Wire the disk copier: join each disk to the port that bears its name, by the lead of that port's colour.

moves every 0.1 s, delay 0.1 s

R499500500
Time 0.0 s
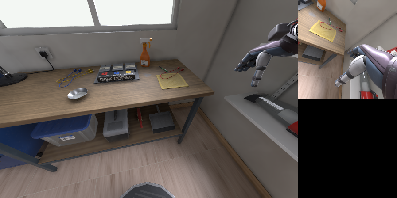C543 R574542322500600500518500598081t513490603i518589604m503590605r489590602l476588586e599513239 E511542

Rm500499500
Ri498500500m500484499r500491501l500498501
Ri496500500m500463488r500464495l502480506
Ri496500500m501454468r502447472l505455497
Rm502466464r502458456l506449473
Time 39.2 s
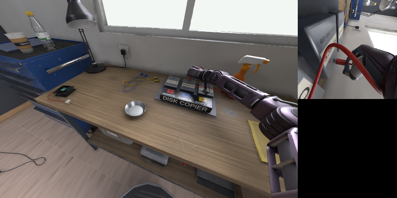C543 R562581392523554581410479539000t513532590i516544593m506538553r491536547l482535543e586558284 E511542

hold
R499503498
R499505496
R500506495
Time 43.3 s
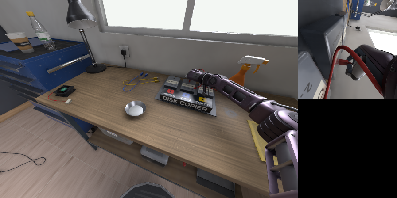C543 R562585392523553582410479539000t508535586i515546593m506538552r491536547l482535543e587561284 E511542

hold
R501517500
hold
hold
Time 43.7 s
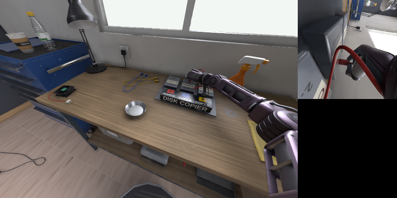C543 R562585392523553581410479539000t508535586i515546593m506538552r492536547l482535543e587561284 E511542

hold
R501514500t508511496i504482487m500500501r500500501
R501511500t507499502i501496494m500499504l501499502
R501510500t505485505i499513498m500501506r500499504l500498506
Rt503479504i498519498m500499508r500498505l500499504
R500509500t506476504i498519499m499499506
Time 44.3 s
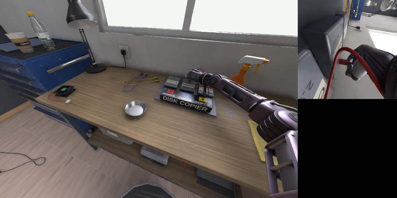C543 R562585392523554581410480539009t508526588i514557591m506537559r492535551l482533548e587561284 E511542

R500507498t506483502i499509500r500499503l500500501
R497503490t503495500m500500503r500500504l500500501e510489491
R494500481t501501500m500500503r500500505l500500501
R492492475i500499500r500500505l500500501e517471483
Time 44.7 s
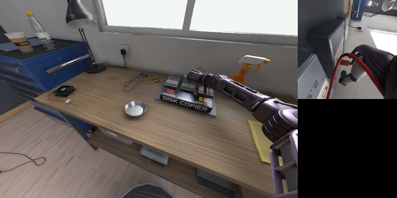C544 R561585388524555580410481540027t514512590i513567591m505536562r492534556l482534549e589555281 E511542

R491484474r500500501e518485480
R493477480r500500499l501499501
R496478487m500500499r500500498
R498485494
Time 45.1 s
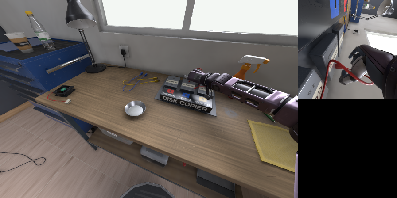C544 R559579380524554581410480539026t514513590i513566591m505536563r492534556l482533550e594550275 E511542

hold
R499498499
hold
hold
R494493490
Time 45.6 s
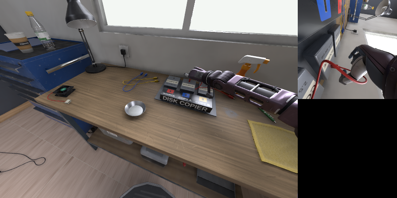C544 R559577379524553581410480539026t514513590i513566591m505536562r492534556l482533550e595550275 E511542

R490487480
R488481473
R488480471
R490482470
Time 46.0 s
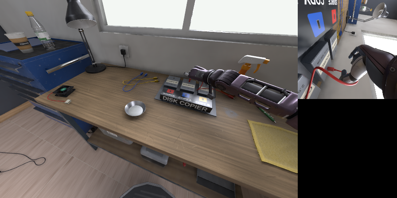C544 R555571370524553581410480539026t514513590i513566591m505536562r492534556l482533550e599550269 E511542

R494486469
R501491468
R506495468
R508497472
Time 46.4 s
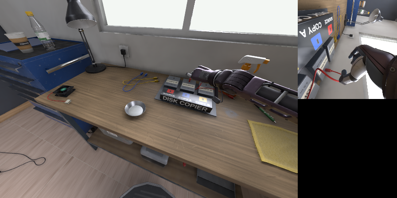C543 R555567358524553581410480539026t514513590i513566591m505536562r492534556l482533550e604550260 E511542

R507498478
R503499487
hold
hold
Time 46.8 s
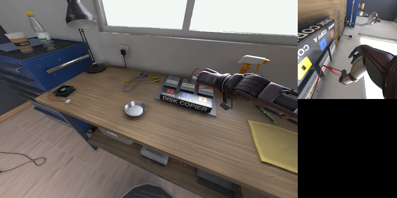C543 R557566352524553581410480539026t514513590i513566591m505536562r492534556l482533550e607551255 E511542

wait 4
R499500500
hold
hold
R502504502497497497500
R505509505494495495500
R508514507491493492500
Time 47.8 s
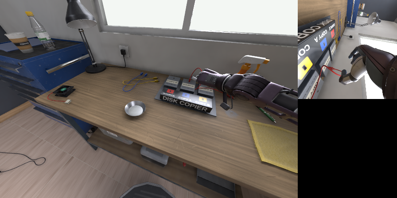C543 R558568353523555580409483538026t514513590i513566591m505536562r492534556l482533550e606549256 E511542

R508516509489492491500e494486510
R508516511490492492500e493489512
R507516513492493494500
R506516514
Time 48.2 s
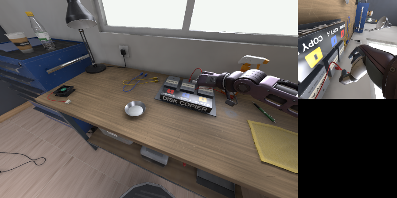C543 R561574357521563575404497529026t514513590i513566591m505536562r492534556l482533550e604545260 E511542

R505516515498498498500
R504514515
R503511513
R501507508
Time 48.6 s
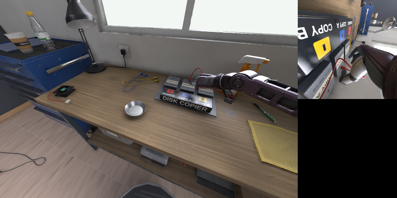C544 R564580363520565574404500527026t514513590i513566591m505536562r492534556l482533550e601548265 E511542

R500503503
hold
hold
hold
hold
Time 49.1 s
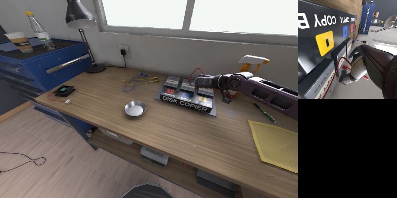C544 R564582364521564574404500527026t514513590i513566591m505536562r492534556l482533550e601549266 E511542

Rt500505500i500495500
hold
Ri500495500
Ri500495500
Ri500495500
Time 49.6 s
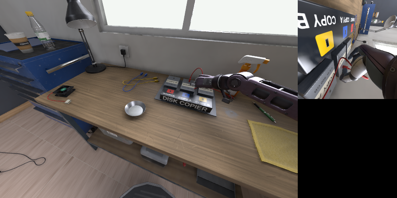C544 R564582364521564574404500527018t514518590i514560591m505536562r492534556l482533550e601549266 E511542

Rt500501500i500495500
Rt501503500i501495500
Rt501504500i501495500
Rt501504500i501495500
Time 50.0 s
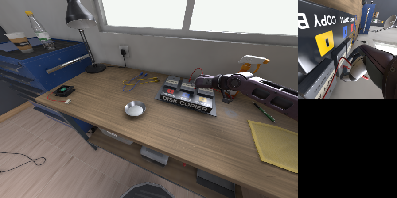C544 R564582364521564574404500527012t514520591i515553591m505536562r492534556l482533550e601549266 E511542

Rt500504500i500495500
Rt500504500i500495500
Rt500504500i500495500
Rt500504500i501495500
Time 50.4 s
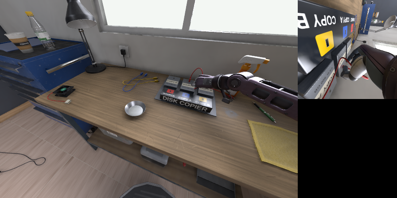C544 R564582364521564574404500527004t515525591i515548592m505536562r492534556l482533550e601549266 E511542

Rt500504500i501495500
Rt500503500i501495500
Rt500504500i500495499
Rt500505500i500496499
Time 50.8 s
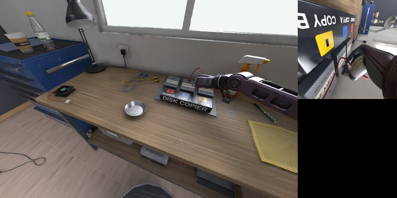C544 R564582364521564574404500527000t515530591i516541592m505536562r492534556l482533550e601549266 E511542

Rt500505500i500497499
Rt500505500
Rt500506499
Rt500506499
Rt501507499
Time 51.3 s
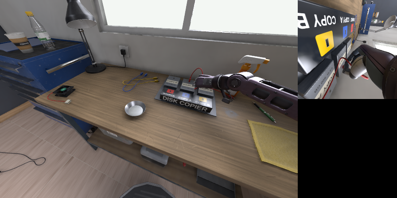C544 R564582364521564574404500527000t514534592i516542593m505536562r492534556l482533550e601549266 E511542

Rt501507498
Rt501504497i501497497
Rt501506495i501493495m500500499r500500498l500500499
Rt502509494i502491493m500500497l500500498
Rt502510494i500490493r500500497
Rm500500497l501500498
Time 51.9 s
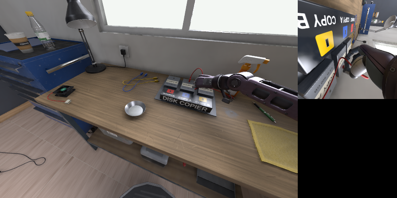C544 R564582364521564574404500527000t513535591i518542592m505536560r492534554l482533548e601549266 E511542

Ri501491494m500500497r500500498l501501498
Rr500500498
Rm500500497r500500498l500500498
Rr500500498l500500498
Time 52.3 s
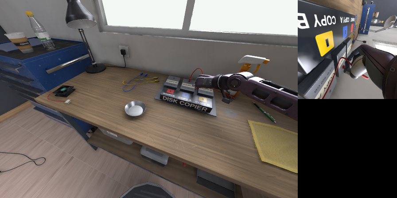C544 R564582364521564574404500527000t512535591i516542592m505536556r492534551l483533546e601549266 E511542

R500499499m500500498r500500498
R504494493499499500500m500501498r500500498l500501498
R509490487r500501498
R513486482498498501500
R515486480498497501500m500501499r500501499l500501499
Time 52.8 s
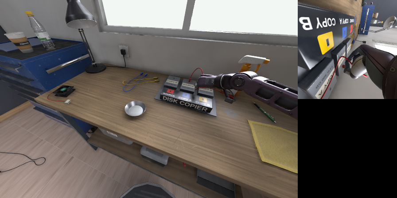C544 R567579361520565573403500526000t512535591i516542592m505537553r492534549l482534543e603549262 E511542

R516488478497497501500
R516491477497497500500r499501499
R516493477496496500500
R516495477495495501500
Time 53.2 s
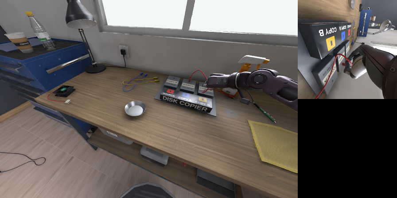C543 R573575353516568571402500522000t512535591i516542592m505538553r492535548l482535543e607549254 E511542

R516497477495495501500r500501499
R515498476495495501500
R515498476495496500500e505498483
R515498477495496501500
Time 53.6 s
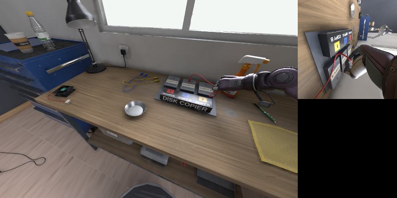C543 R580575344510573568401500515000t512535591i516542592m505538553r491536547l482535543e609550248 E511542

R514498479496496501500
R512499482497496501500
R507499489498498500500
R502499495
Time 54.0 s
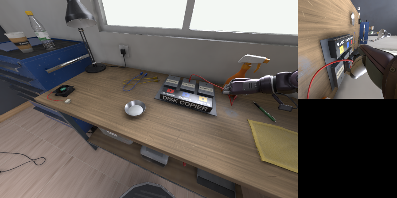C543 R585573336506576565401500510000t512535591i516542592m505538553r491536547l482535543e610549243 E511542

hold
hold
hold
hold
R499500489498497500500
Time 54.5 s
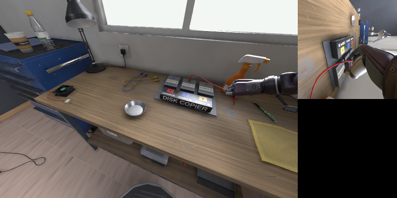C543 R585573335506577564400500510000t512535591i516542592m505538553r491536547l482535543e611549243 E511542

R499500478497494500500
R499500471496493500500
R498501470495492500500
R496500470494493500500
